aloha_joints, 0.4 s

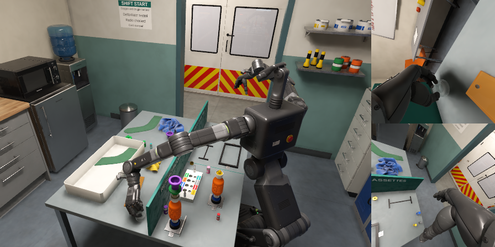R joints 100 38 -59 118 75 -110 71, 416 -130 392, 0 0 -100, 100 0 0, 96, tips 15 -12 123, 21 106 124, 4 106 125, -13 107 122, -28 104 102. L joints 45 95 -92 59 84 -81 92, 29 765 43, -36 -34 -87, 69 -73 0, 18, tips 15 -30 125, 24 -65 126, 6 -61 125, -10 -41 59, -22 -41 53. Torso joints 311. Base. Camera -757 961 1009, 75 -42 -50, -47 -88 3
[0.783, 1.665, -1.614, 1.038, 1.473, -1.418, 1.605, 0.19, 0.015, -0.030, 0.125, 0.024, -0.065, 0.126, 0.006, -0.061, 0.125, -0.010, -0.041, 0.059, -0.022, -0.041, 0.053, 1.742, 0.664, -1.037, 2.057, 1.302, -1.922, 1.240, 1.00, 0.015, -0.012, 0.123, 0.021, 0.106, 0.124, 0.004, 0.106, 0.125, -0.013, 0.107, 0.122, -0.028, 0.104, 0.102, 0.311, 0.000, 0.000, 0.000]

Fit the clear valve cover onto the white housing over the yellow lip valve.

[0.780, 1.525, -1.601, 0.708, 1.497, -1.411, 1.414, 0.04, 0.016, -0.038, 0.123, 0.023, -0.059, 0.125, 0.006, -0.058, 0.124, -0.010, -0.041, 0.058, -0.021, -0.041, 0.053, 1.742, 0.665, -1.037, 2.057, 1.302, -1.922, 1.239, 1.00, 0.015, -0.012, 0.123, 0.021, 0.106, 0.124, 0.004, 0.106, 0.125, -0.013, 0.107, 0.122, -0.028, 0.104, 0.102, 0.311, 0.000, 0.000, 0.000]
